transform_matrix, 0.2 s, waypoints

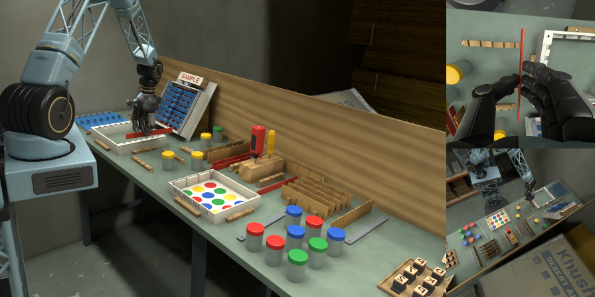R 493 489 124, -6 8 -99, -20 98 9, 0, tips 0 -12 175, 30 9 178, 0 10 178, -30 10 178. Base. Camera 17 -1020 672, 47 80 -37, 87 -48 6
matrix: -0.978 -0.201 -0.064 0.493 -0.206 0.975 0.079 0.489 0.046 0.090 -0.995 0.124; gripper: 0.000; thumb: 0.000 -0.012 0.175; index: 0.030 0.009 0.178; middle: 0.000 0.010 0.178; ring: -0.030 0.010 0.178
base: 0.000 0.000 0.000

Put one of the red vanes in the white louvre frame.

matrix: -0.978 -0.201 -0.064 0.480 -0.206 0.975 0.079 0.542 0.047 0.090 -0.995 0.124; thumb: 0.000 0.001 0.170; index: 0.030 0.003 0.175; middle: 0.000 0.003 0.175; ring: -0.030 0.003 0.175
